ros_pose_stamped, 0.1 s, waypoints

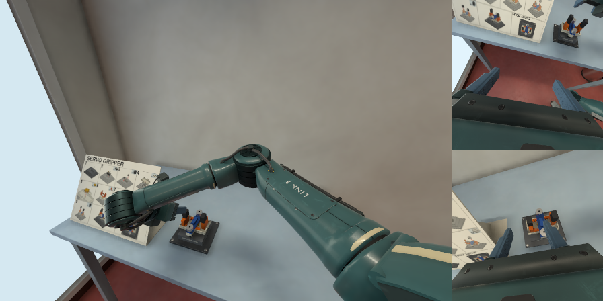R 547 -78 978, 53 -53 -66, -71 -71 -1, 63. L 440 270 981, 51 -52 -69, -71 -71 0, 110. Base. Camera 111 -44 1357, 81 -44 -39, -48 -88 0
right_pose: {position: {x: 0.5467, y: -0.0783, z: 0.9784}, orientation: {x: 0.842, y: -0.351, z: 0.379, w: 0.154}}
right_gripper: {position: 0.0628}
left_pose: {position: {x: 0.4396, y: 0.2701, z: 0.9813}, orientation: {x: 0.848, y: -0.352, z: 0.365, w: 0.154}}
left_gripper: {position: 0.1100}
base: {forward: 0.0000, left: 0.0000, turn_left: 0.000}

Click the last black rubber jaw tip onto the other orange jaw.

right_pose: {position: {x: 0.5303, y: -0.0625, z: 0.9914}, orientation: {x: 0.839, y: -0.359, z: 0.376, w: 0.159}}
right_gripper: {position: 0.0703}
left_pose: {position: {x: 0.4392, y: 0.2699, z: 0.9814}, orientation: {x: 0.848, y: -0.351, z: 0.365, w: 0.154}}
base: {forward: 0.0004, left: 0.0003, turn_left: 0.000}
